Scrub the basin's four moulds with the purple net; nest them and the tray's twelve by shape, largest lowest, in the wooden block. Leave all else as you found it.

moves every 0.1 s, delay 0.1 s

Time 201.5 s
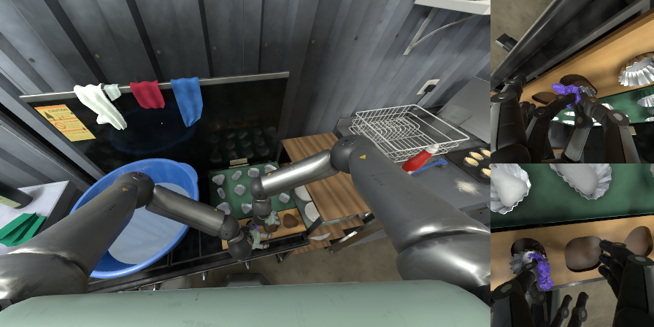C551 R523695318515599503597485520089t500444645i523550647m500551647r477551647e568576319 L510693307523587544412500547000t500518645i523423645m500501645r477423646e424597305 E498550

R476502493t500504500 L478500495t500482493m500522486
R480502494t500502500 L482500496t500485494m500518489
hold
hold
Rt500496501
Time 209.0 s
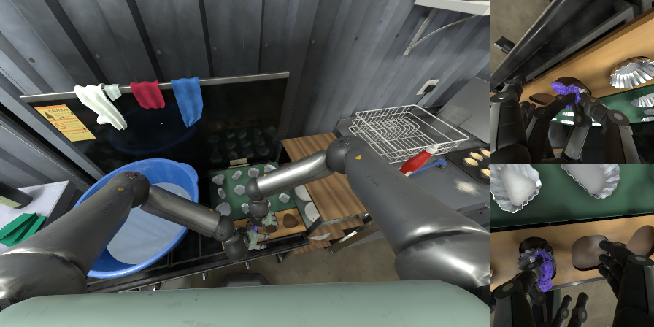C551 R520695317515599503597484520085t500448645i523550647m500551647r477551647e565577319 L507693307524587544412500547000t500518645i523423645m500501645r477423646e422596305 E498550

L499480497
L498479496
Rt500498500 L498478496
L499477497t500483493m500523486
L499478498t500480491m500526483e497504496
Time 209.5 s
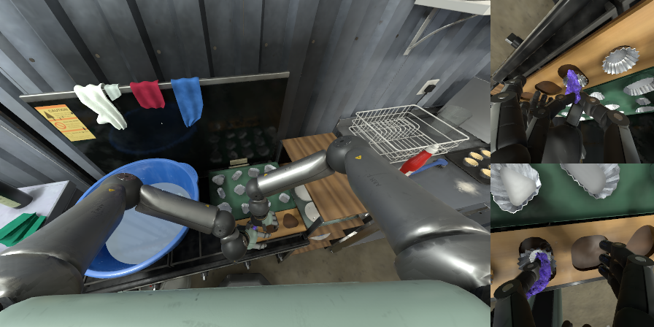C551 R521695317515599503597484520085t500448645i523550647m500551647r477551647e565577319 L506682305524587544412500547000t500518645i523423645m500501645r477423646e418596304 E498550

L499481497t500485494i500501500m500519489r500501500
L499488498t500483493m500522486
Rt500501500 Lt500480491i500499500m500526482r500500499
Rt500502500 Lt500477489m500530478
Lt500482492i500501500m500524485r500501500
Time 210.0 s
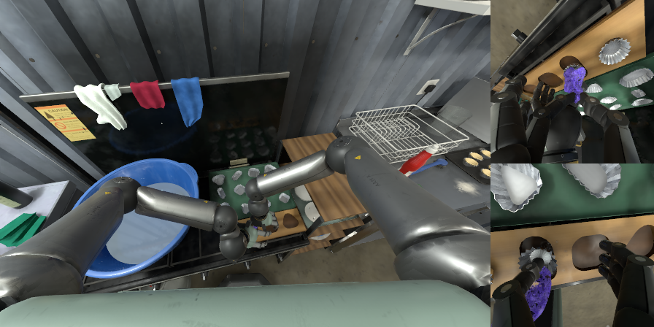C551 R520696317515599503597484520088t500445645i523550647m500551647r477551647e565577319 L506676305524587544412500547000t500517645i523423645m500501646r477424645e417598302 E498550

Rt500503501 Lt500486494m500519489r500500501
L500499499i500501500
Rt500504501 L500495499i500499500r500499500
L501491499
L501490499
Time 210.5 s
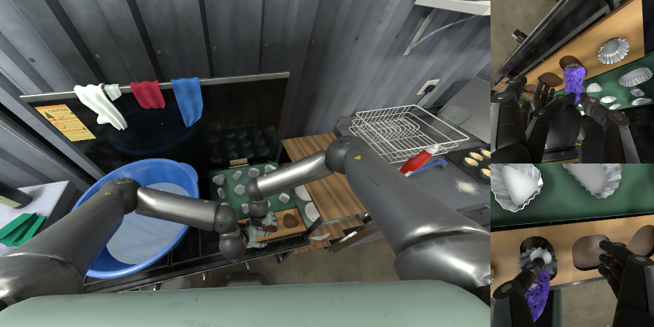C551 R520695317515599503597484520087t500446645i523550647m500551647r477551647e565577319 L505675305524587544412500547000t500517645i523423646m500501646r477423646e417599302 E498550

Rt500504501 L501490499
Rt500505501 L500493499
hold
Rt500505500 L500499499
Rt500505500
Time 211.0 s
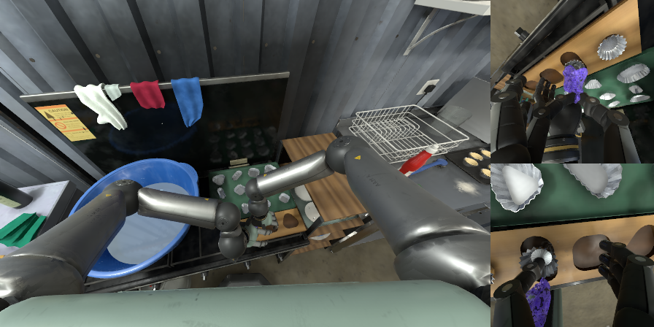C551 R520695317515599503597485520086t500447645i523550647m500551647r477551647e565577319 L505671305524587544412500547000t500517645i523423646m500501646r477423645e418600301 E498550

Rt500505500 Li500499499
hold
hold
L501496499
L501491499
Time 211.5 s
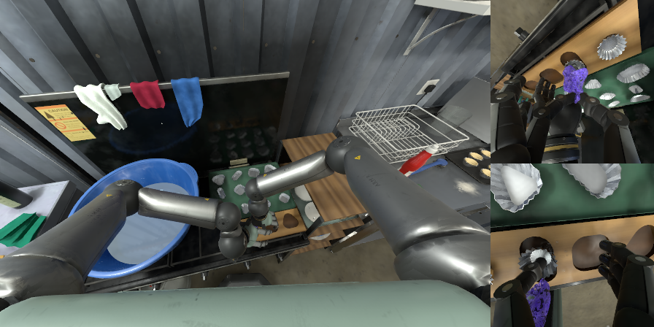C551 R520696317516599503597484520083t500450645i523550647m500551647r477551647e565577319 L505671305524587544412500547000t500517645i523422645m500501646r477423645e419600301 E498550

Rt500501501 L501489499e507495506
L501489499e507492509
Rt500500501 L500492500e504493506
Le501497502
hold
